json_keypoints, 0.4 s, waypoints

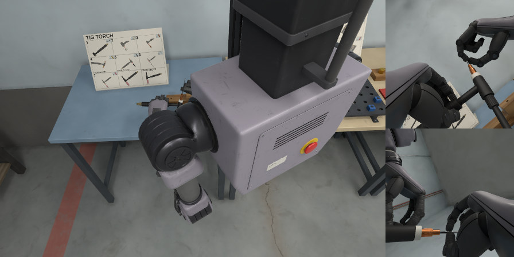R 525 -8 1051, 78 61 -13, -18 42 89, 0, tips 15 38 108, 21 53 109, 5 44 66, -12 42 59, -28 39 53. L 527 81 999, 73 -41 -56, -43 37 -83, 14, tips 15 -31 124, 22 -60 126, 5 -60 125, -12 -59 122, -30 -55 109. Base. Camera -263 293 1803, 58 -24 -78, -46 -88 -7
{"right": {"points": [430.9, -81.0, 1066.9, 526.4, -11.8, 1042.4, 522.7, -3.4, 1060.2], "thumb": [15.1, 38.4, 107.8], "index": [21.4, 53.0, 109.2], "middle": [5.0, 44.2, 65.7], "ring": [-11.6, 41.9, 59.0], "little": [-27.5, 39.2, 52.9]}, "left": {"points": [439.8, 129.8, 1065.3, 519.5, 87.5, 984.3, 534.2, 74.8, 1012.7], "thumb": [15.4, -30.7, 124.1], "index": [21.6, -60.3, 125.5], "middle": [5.0, -59.9, 125.3], "ring": [-11.9, -59.4, 121.8], "little": [-29.8, -55.2, 109.3]}, "base": [0.0, 0.0, 0.000]}

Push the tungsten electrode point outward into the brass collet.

{"right": {"points": [431.2, -80.9, 1067.3, 527.8, -13.8, 1039.7, 522.6, -1.9, 1064.5], "thumb": [15.1, 29.7, 107.8], "index": [22.5, 62.7, 109.1], "middle": [5.0, 44.0, 72.8], "ring": [-11.5, 40.4, 64.7], "little": [-27.4, 37.7, 58.6]}, "left": {"points": [440.0, 129.1, 1066.6, 522.8, 84.1, 991.6, 531.3, 76.7, 1008.2], "thumb": [20.4, -68.7, 105.1], "index": [19.6, -37.5, 115.5], "middle": [5.0, -48.1, 119.3], "ring": [-12.9, -55.4, 120.6], "little": [-30.2, -55.0, 109.3]}, "base": [-0.1, 0.2, -0.001]}
